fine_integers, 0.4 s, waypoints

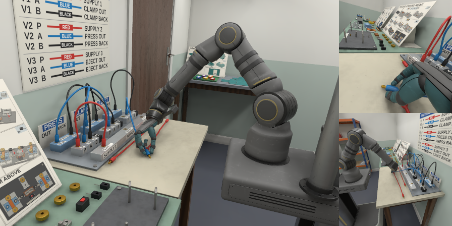R 434 86 15, -36 39 -85, 69 72 4, 6, tips 13 26 104, 13 53 105, 5 36 62. Base. Camera 173 791 402, 25 -92 -31, -96 -29 7
43415,8558,1470,-9622,-24378,-3217,585,1262,2606,10411,1309,5253,10530,539,3649,6211,0,0,0

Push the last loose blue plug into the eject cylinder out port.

43154,8527,1147,-9515,-24362,-3103,64,1274,2800,10419,1300,4751,10459,536,3651,6195,-3,0,0
